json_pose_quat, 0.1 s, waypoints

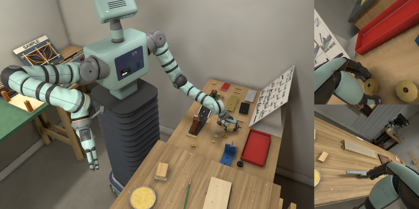R 397 -466 420, 0 0 -100, 87 -50 0, 81, tips 13 -10 103, 18 89 104, 3 90 105. L 526 348 15, 0 0 -100, -71 -70 0, 38, tips 13 -14 104, 20 -65 105, 6 -65 105. Base. Camera 946 -677 1081, -55 54 -63, 72 69 -5
{"right": {"position": [0.397, -0.466, 0.420], "rotation": [0.001, -0.865, -0.502, -0.003], "gripper": 0.081, "thumb": [0.013, -0.010, 0.103], "index": [0.018, 0.089, 0.104], "middle": [0.003, 0.090, 0.105]}, "left": {"position": [0.526, 0.348, 0.015], "rotation": [0.001, 0.923, -0.385, -0.001], "gripper": 0.038, "thumb": [0.013, -0.014, 0.104], "index": [0.020, -0.065, 0.105], "middle": [0.006, -0.065, 0.105]}, "base": [0.000, 0.000, 0.000]}

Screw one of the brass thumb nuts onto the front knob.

{"left": {"rotation": [0.000, 0.924, -0.382, -0.001], "thumb": [0.013, -0.015, 0.104], "index": [0.020, -0.063, 0.105], "middle": [0.006, -0.064, 0.105]}, "base": [0.000, 0.000, 0.001]}
